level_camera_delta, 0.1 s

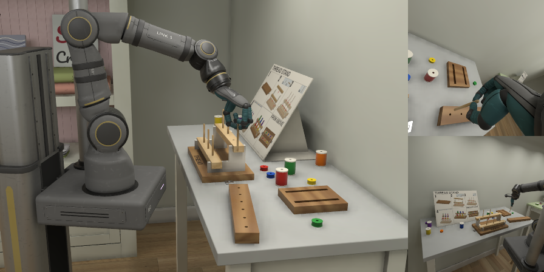R 88 295 1157, 0 100 -6, 78 -4 -62, 0, tips 15 30 90, 16 45 92, 5 36 59. Base. Camera 465, 0 26 97, 100 0 0

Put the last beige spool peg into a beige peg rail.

R501486580498482500500t500502499i500498499m500500500 B500500500
